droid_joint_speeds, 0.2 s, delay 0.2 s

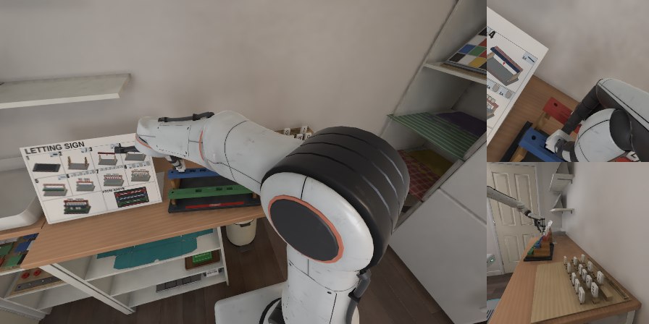R joints -33 4 109 -60 46 60, 620 248 188, 17 -2 -99, 98 -13 17, 0, tips 22 51 177, 23 80 178, 9 63 92, -14 60 81, -31 59 74. Torso joints 463. Base. Camera 23 138 677, 73 -18 -66, -23 -97 0

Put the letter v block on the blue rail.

[0.00, 0.01, -0.01, 0.00, 0.00, 0.00, 1.00, -0.005, 0.003, -0.003, 0.000, 0.000, 0.000, 0.000, 0.000, 0.000, 0.000, 0.000, 0.000, 0.000, 0.000, 0.000, 0.000, 0.000, 0.000, 0.00]
